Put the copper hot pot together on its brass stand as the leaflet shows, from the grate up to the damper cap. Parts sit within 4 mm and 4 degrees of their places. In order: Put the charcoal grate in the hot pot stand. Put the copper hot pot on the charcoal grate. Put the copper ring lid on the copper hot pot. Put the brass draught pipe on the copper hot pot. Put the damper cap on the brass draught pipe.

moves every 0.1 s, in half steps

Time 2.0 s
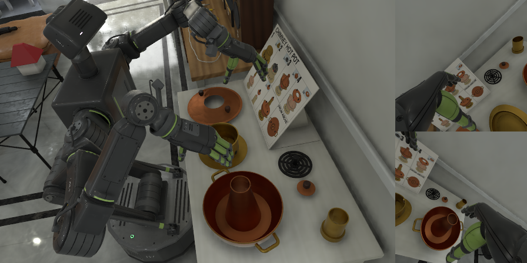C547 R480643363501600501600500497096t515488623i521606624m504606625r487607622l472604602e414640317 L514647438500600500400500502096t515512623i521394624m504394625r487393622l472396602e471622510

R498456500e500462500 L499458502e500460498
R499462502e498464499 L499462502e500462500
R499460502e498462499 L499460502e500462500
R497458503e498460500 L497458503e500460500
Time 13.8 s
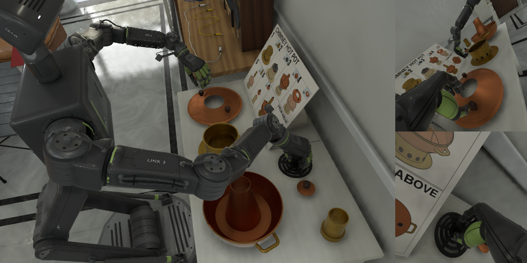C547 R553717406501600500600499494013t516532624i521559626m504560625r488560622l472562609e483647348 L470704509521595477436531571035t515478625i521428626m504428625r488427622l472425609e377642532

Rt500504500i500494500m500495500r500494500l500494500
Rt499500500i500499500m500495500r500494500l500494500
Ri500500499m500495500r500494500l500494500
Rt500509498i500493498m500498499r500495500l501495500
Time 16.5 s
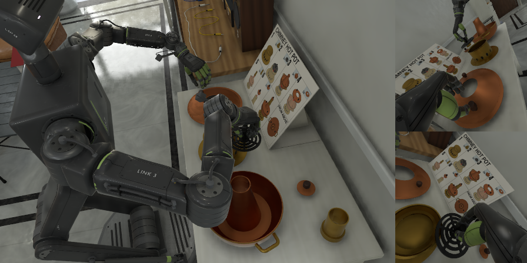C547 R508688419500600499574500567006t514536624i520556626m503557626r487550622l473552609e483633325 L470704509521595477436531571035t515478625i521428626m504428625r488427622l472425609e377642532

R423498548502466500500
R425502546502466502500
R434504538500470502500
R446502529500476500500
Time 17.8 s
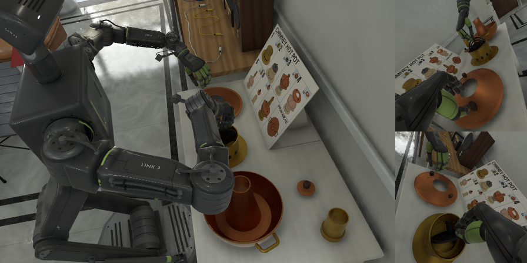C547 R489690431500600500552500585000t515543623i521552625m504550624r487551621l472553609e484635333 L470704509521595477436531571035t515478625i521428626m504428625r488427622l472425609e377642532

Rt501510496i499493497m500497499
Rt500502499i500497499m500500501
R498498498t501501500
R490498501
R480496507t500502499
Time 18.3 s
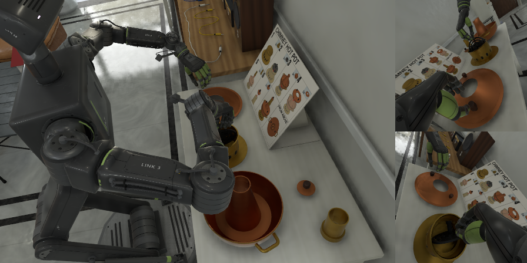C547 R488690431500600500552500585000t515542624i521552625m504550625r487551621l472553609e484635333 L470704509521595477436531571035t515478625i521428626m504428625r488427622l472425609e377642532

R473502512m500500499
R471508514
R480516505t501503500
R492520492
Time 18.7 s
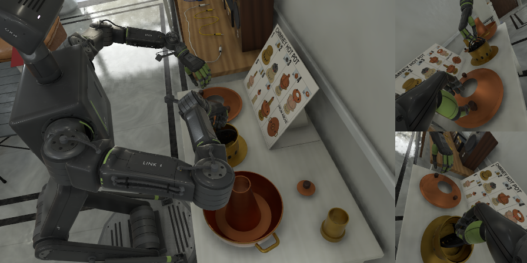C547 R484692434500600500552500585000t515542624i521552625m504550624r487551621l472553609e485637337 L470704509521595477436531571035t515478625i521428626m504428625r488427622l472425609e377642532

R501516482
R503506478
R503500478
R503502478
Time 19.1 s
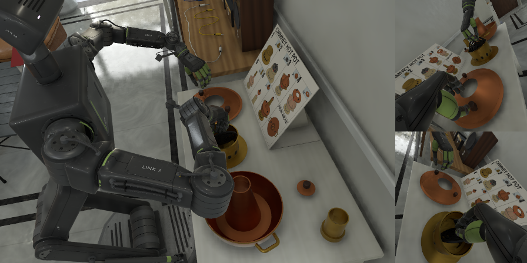C547 R484694430500600500552500585000t515542624i521552625m504550625r487551621l472553609e484638333 L470704509521595477436531571035t515478625i521428626m504428625r488427622l472425609e377642532

R503504478
R503504480
R501504484
R501504486
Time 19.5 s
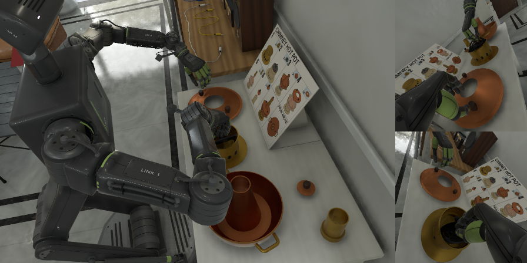C547 R485696426500600500552500585000t515542624i521552625m504550625r487551621l472553609e483638329 L470704509521595477436531571035t515478625i521428626m504428625r488427622l472425609e377642532

R501504490
R500502492
hold
R500502494
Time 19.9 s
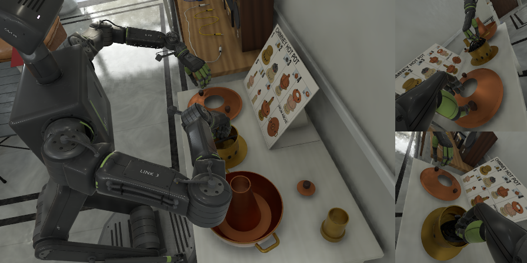C547 R485696425500600500552500586000t515542624i521552625m504550625r487551621l472553609e482638328 L470704509521595477436531571035t515478625i521428626m504428625r488427622l472425609e377642532

hold
hold
hold
R498496502496504498500
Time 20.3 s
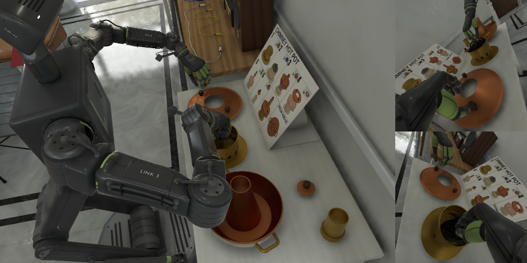C547 R486696425500600500552500585000t515542624i521552625m504550625r487551621l472553609e482638328 L470704509521595477436531571035t515478625i521428626m504428625r488427622l472425609e377642532

R498492506492510494500t500498499i500501500m500503501r500504500l499504500
R495486512489516489500t500489500i500511501m500510501r500509500l499509500
R493484516483522487500t500482500i500516501m501514500r500513500l500517500
R495486520481524485500t500483501i500516500m500516500r500516500
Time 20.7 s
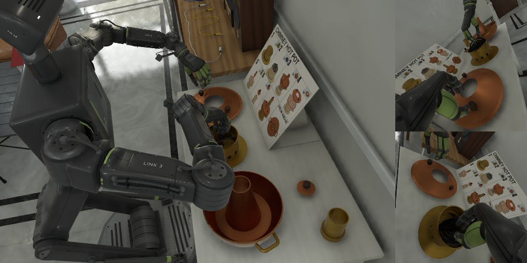C547 R485694428508599488563504577019t515529624i521564626m504562625r487562621l472566610e484638337 L470704509521595477436531571035t515478625i521428626m504428625r488427622l472425609e377642532

R497490520481524485500t500490500m500512500r500511500l500509500
R499494518481524485500r500507500l501506500
R501498518481524485500
R501504520481524485500
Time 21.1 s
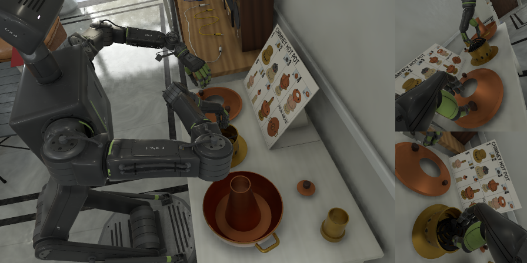C547 R485693432515595472577506563034t515522624i521571626m504571625r487572621l473574610e486637354 L470704509521595477436531571035t515478625i521428626m504428625r488427622l472425609e377642532

R503508520481524485500
R503508520481524485500e487492583
R503508518481524485500e481494583
R503508518481524485500e473512579
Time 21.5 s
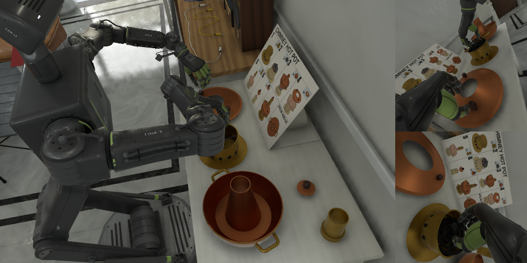C547 R486695436518588456588505547034t515522624i521571626m504571625r487572621l473574610e483636372 L470704509521595477436531571035t515478625i521428626m504428625r488427622l472425609e377642532

R503508518481524485500e468522574
R503508518481522485500
R503506516485520487500
R501504510490514491500
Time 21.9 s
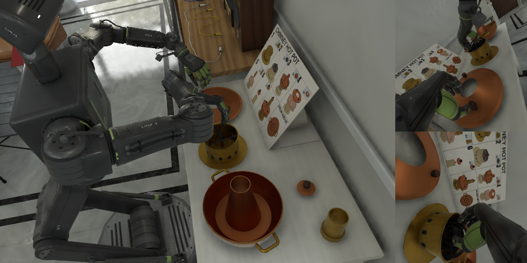C547 R487697439518580443595502533034t515522624i521571626m504571625r487572621l473574610e476640386 L470704509521595477436531571035t515478625i521428626m504428625r488427622l472425609e377642532

R500500504494506496500
R500498500498502498500
hold
hold
hold
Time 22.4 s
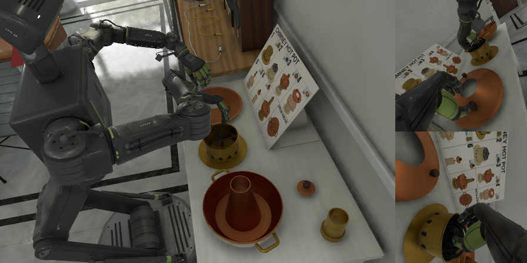C547 R487697440518578440596501529034t515522624i521571626m504571625r487572621l473574610e474640389 L470704509521595477436531571035t515478625i521428626m504428625r488427622l472425609e377642532

R501506490
R501516480e503520482
R504522472502498498500e504534472
R504524470e504530472
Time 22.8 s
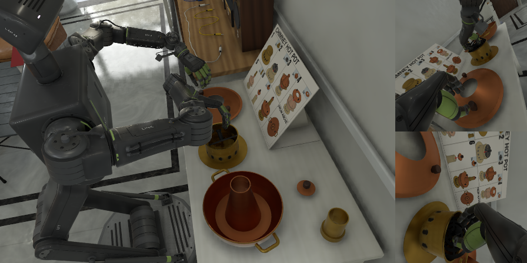C547 R488700436519578441595500530034t515522624i521571626m504571625r487572621l473574610e475644385 L470704509521595477436531571035t515478625i521428626m504428625r488427622l472425609e377642532

R503518476
R501510486
hold
hold
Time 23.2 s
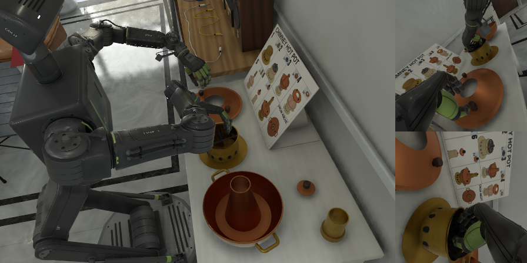C547 R489703433519578441595500530034t515522624i521571626m504571625r487572621l473574610e476646382 L470704509521595477436531571035t515478625i521428626m504428625r488427622l472425609e377642532

hold
Rt500505500i500494500m500495500r500496500l500497500
hold
Rt500505500i500494500m500495500r500496500l500496500
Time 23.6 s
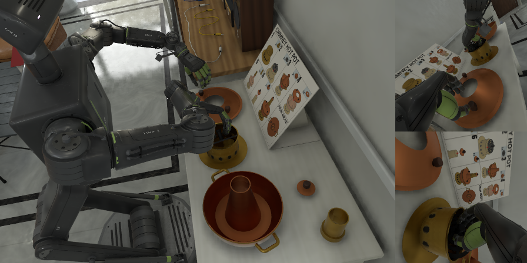C547 R489703433519578441595500530025t515526624i521565626m504567625r487568621l473571610e476646382 L470704509521595477436531571035t515478625i521428626m504428625r488427622l472425609e377642532

Rt500504500i500494500m500495500r500496500l500496500
Rt500503500i500494500m500495500r500496500l500496500
Rt500503500i500494499m500495500r500496500l500495500
Rt500503500i500493499m500495500r500496500l500495500
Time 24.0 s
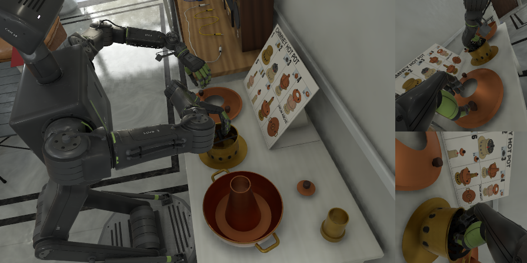C547 R489703433519578441595500530015t515530624i522559625m504561625r487563621l473566610e476646382 L470704509521595477436531571035t515478625i521428626m504428625r488427622l472425609e377642532

Rt500504500m500495500r500496500l500494500
Rt500504500i499500500m500495500r500496500l500494500
Rt500504500m500495500r500496500l500494500
Rt500503499i499496499m500499499r500491500l500492499
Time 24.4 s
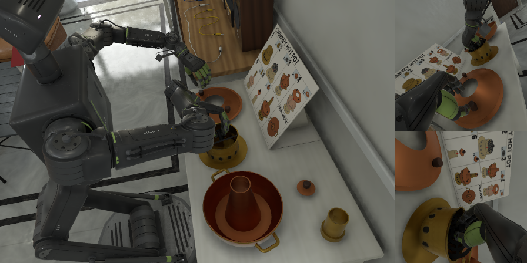C547 R489703433519578441595500530010t515533625i521559626m504557626r487558621l472558610e476646382 L470704509521595477436531571035t515478625i521428626m504428625r488427622l472425609e377642532

Rt501510497i500491497m501498498
Rt501514495i500489496m501496497
hold
Ri499490497m500495498r500499500
Rt501513496
hold
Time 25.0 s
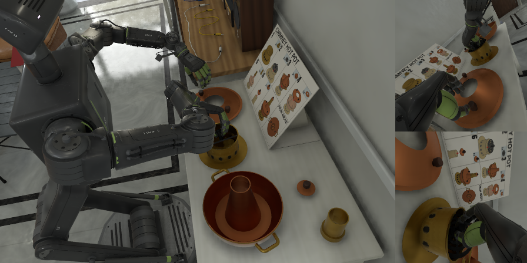C547 R489703433519578441595500530007t516535624i522556626m504557625r487551621l472553609e476646382 L470704509521595477436531571035t515478625i521428626m504428625r488427622l472425609e377642532

R498496498502500500500t501514495i498490496m500494498
R498488500504500502500t501515495
R498478502508498502500i499489496
R498466500516492505500t502516494m501494497
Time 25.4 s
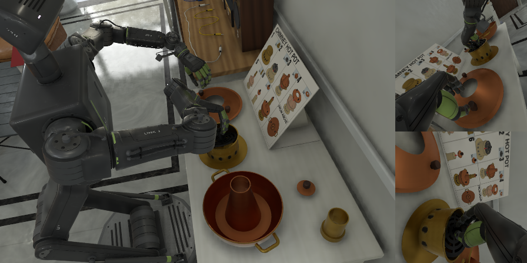C547 R488701434519581445595500532006t515535624i521556626m503557626r487551621l472553609e477645381 L470704509521595477436531571035t515478625i521428626m504428625r488427622l472425609e377642532

R498460498523488509500t502518493i499488495m501493496e526472459
R498460494525486512500e531458450
R499466490527484514500e529456444
R499470490527482514500t501517493e526458439
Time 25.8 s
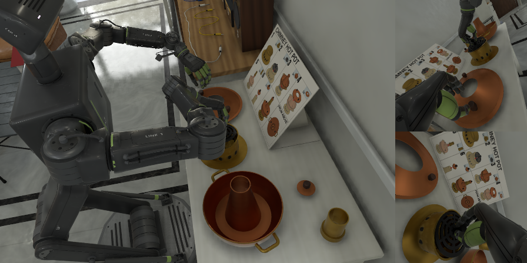C547 R488695434517591462591501541006t516536624i521556625m504557626r487551621l472553609e483637370 L470704509521595477436531571035t515478625i521428626m504428625r488427622l472425609e377642532

R501476490527482516500e520472431
R503478488527484518500
R503484488525484518500
R503486488525484518500
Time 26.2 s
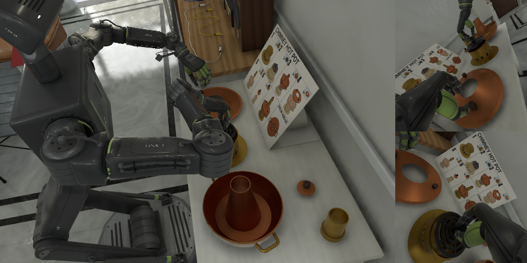C547 R489691433507599485584502555005t516536623i521555625m504557626r487551621l472553609e486634354 L470704509521595477436531571035t515478625i521428626m504428625r488427622l472425609e377642532

R503488488527484520500
R503490488527482520500
R505492488525482520500
R505492488523484517500t500516494m501491496
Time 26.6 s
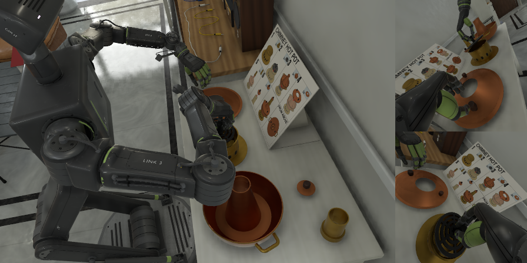C547 R489690431493600504575503566005t516536623i521555625m503558626r487551621l472553609e485635338 L470704509521595477436531571035t515478625i521428626m504428625r488427622l472425609e377642532

R505492488521486515500
R502492492515492511500
R502494494508496506500
R498496498504498502500
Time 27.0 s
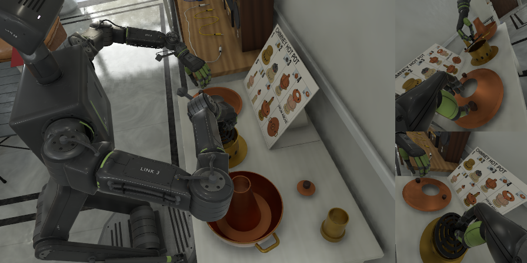C547 R490689430486598512571502570005t516536623i521555625m504558626r487551621l472553609e483636330 L470704509521595477436531571035t515478625i521428626m504428625r488427622l472425609e377642532

R498496498
hold
hold
hold
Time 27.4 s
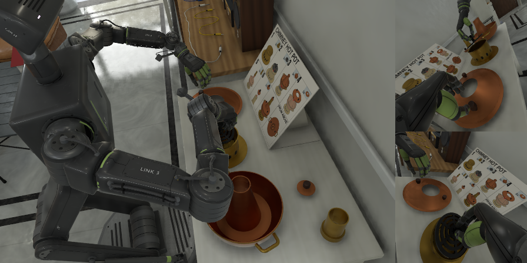C547 R490689430486598513571501570005t515536623i521555625m504558626r487551621l472553609e483636330 L470704509521595477436531571035t515478625i521428626m504428625r488427622l472425609e377642532

R498498498498500496500
R498500500496500492500
R494504502493500484500
R492508502489500477500
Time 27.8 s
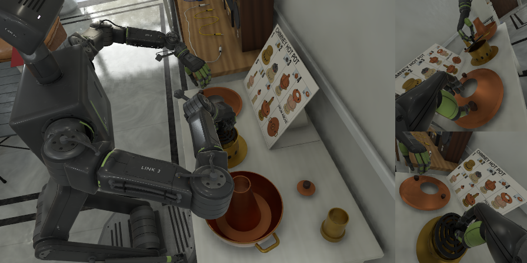C547 R490690431495600508571498570005t515536623i521555625m504558626r487551621l472553609e484637332 L470704509521595477436531571035t515478625i521428626m504428625r488427622l472425609e377642532

R492508502489500477500
R494506502491500479500t499516494m501490495
R494504500493500484500
hold
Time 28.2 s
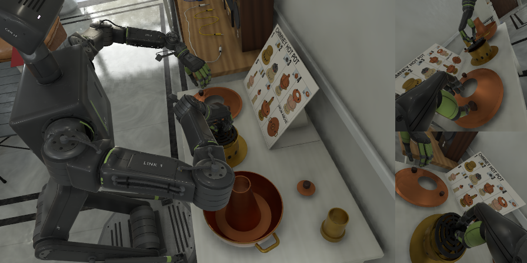C547 R489692431508600502571492571005t515536623i521554625m504558626r487551621l472553609e484638337 L470704509521595477436531571035t515478625i521428626m504428625r488427622l472425609e377642532

R498498498498500496500
hold
Ri499491497
hold
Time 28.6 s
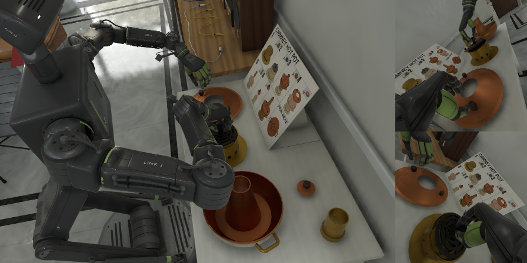C547 R489692431510600502570492570005t514536623i521554625m504558626r487551621l472553609e484638338 L470704509521595477436531571035t515478625i521428626m504428625r488427622l472425609e377642532

hold
R496500500496500496500
R496504502490500491500
R496508502492500494500
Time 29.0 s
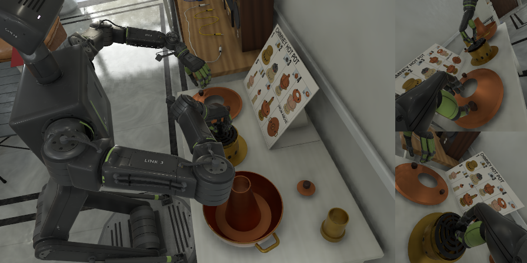C547 R489694431513599497570492571005t514536623i521554625m504558626r487551621l472553609e485638340 L470704509521595477436531571035t515478625i521428626m504428625r488427622l472425609e377642532

R498512500494500496500
R498518496
R498522496
R498528498
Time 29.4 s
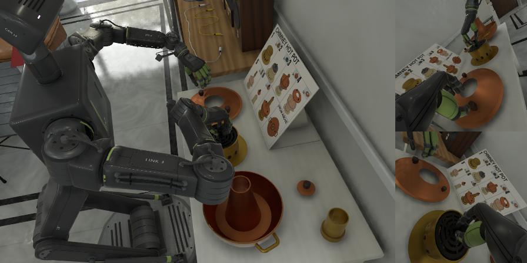C547 R489699431514599496570493571005t514536623i521554625m504558626r487551621l472553609e484640342 L470704509521595477436531571035t515478625i521428626m504428625r488427622l472425609e377642532

R498532498t501516495
R498530498
R498524498
R496512498
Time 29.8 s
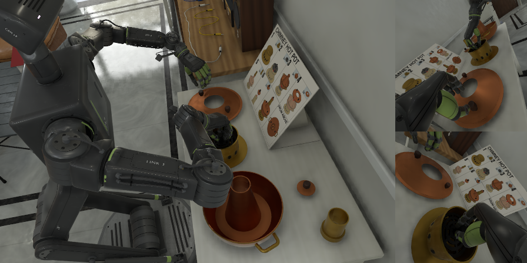C547 R489705431514599496570493571005t514536624i521554625m504558626r487551621l472553609e483644342 L470704509521595477436531571035t515478625i521428626m504428625r488427622l472425609e377642532

R498500498
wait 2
R498500498t501508497i500495498m501495497
Rt500501500i500500501m500499500
Rt500498500i500502500m500502500r500502500l500502500
Rt500496500i500504500m500504500r500505500l500505500
Rt500490500i500512499m500510499r500517501l500515500
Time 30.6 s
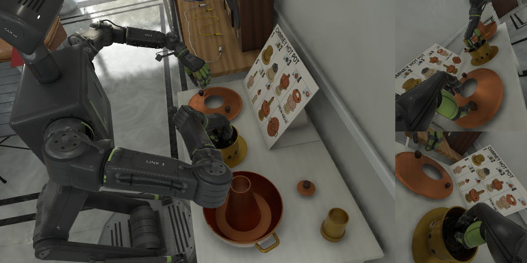C547 R489705431514599496570493571010t514533624i521556625m504561626r487553621l472555609e483644342 L470704509521595477436531571035t515478625i521428626m504428625r488427622l472425609e377642532

Rt501490500i500516499m500511499r500515500l499512501
Rt501494501i500511500m500506500r500511500l500509500
Rt501499500i500504500l500506500
Ri500499500r500502500
